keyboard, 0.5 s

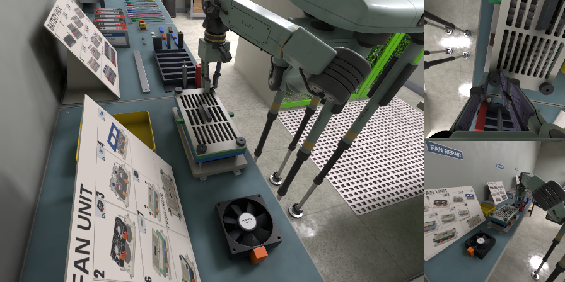R 33 399 687, 0 100 0, -87 0 -48, 24. Base. Camera 513, 7 70 71, 100 -9 0

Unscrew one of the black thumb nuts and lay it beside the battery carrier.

> a2 r1 e38 z15
